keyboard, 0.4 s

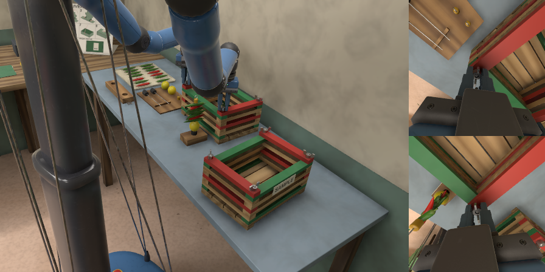R 118 672 1247, 0 100 0, 100 0 0, 17. L -34 672 1470, 0 100 0, 94 0 -33, 17. Base. Camera 843, 4 55 84, 100 -7 0

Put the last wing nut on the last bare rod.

R> d1 e47 x17 L> d1 e46 x17
